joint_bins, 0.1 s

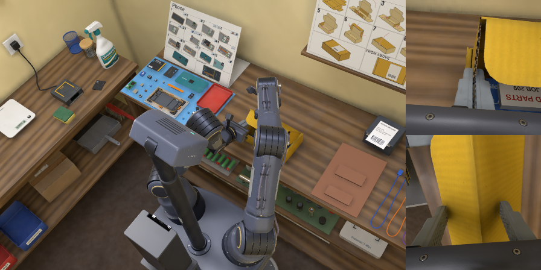R joints -37 47 -10 71 -10 74 -51, 503 27 151, -1 0 -100, 100 -9 -1, 67. L joints -59 51 -53 136 3 -50 21, 499 125 98, 91 -7 -41, -7 -100 0, 2. Torso joints 447. Base. Camera -317 -519 1511, 38 44 -81, 60 -79 -15

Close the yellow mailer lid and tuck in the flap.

129 129 128 127 128 126 128 110 128 128 128 128 128 128 128 0 128 128 128 128
